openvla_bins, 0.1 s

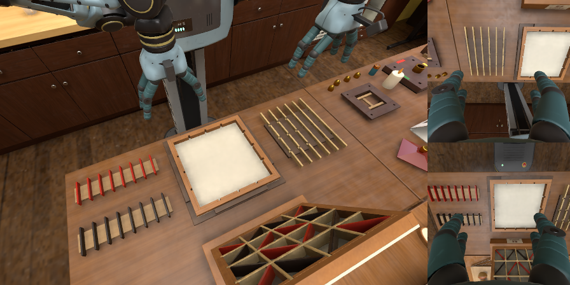R -95 -99 466, 1 56 83, 91 -35 23, 112, tips 19 -66 131, 19 66 131, -19 66 131, -19 -66 131. L 258 -200 493, 1 56 83, -91 35 -23, 112, tips 19 66 131, 19 -66 131, -19 -66 131, -19 66 131. Base. Camera 622, -1 -56 -83

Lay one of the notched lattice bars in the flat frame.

127 128 128 128 128 128 255 128 128 128 128 128 128 128 128 128 128 128 128 127 128 128 128 128 128 255 128 128 128 128 128 128 128 128 128 128 128 128 128 128 128
